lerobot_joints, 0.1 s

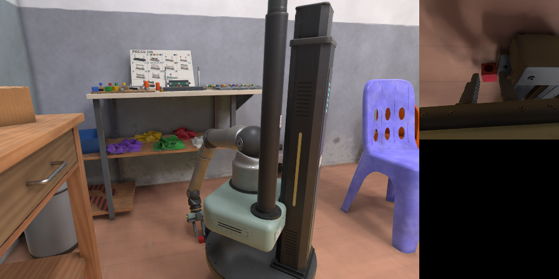R joints 37 96 15 74 -22 41 -159, 387 -148 41, -38 28 -88, -59 -81 0, 32. Torso joints 103. Base. Camera -257 748 876, 52 -81 -26, -84 -54 -1
{"j1.pos": 37.4, "j2.pos": 96.2, "j3.pos": 14.7, "j4.pos": 74.4, "j5.pos": -21.9, "j6.pos": 40.6, "j7.pos": -158.6, "grip.pos": 29, "t1.pos": 102.5, "forward.pos": 0.0, "left.pos": 0.0, "turn_left.pos": 0.0}

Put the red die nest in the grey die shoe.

{"j1.pos": 37.3, "j2.pos": 97.9, "j3.pos": 14.7, "j4.pos": 72.4, "j5.pos": -22.1, "j6.pos": 40.7, "j7.pos": -158.8, "grip.pos": 29, "t1.pos": 102.6, "forward.pos": 0.1, "left.pos": -0.1, "turn_left.pos": 0.0}
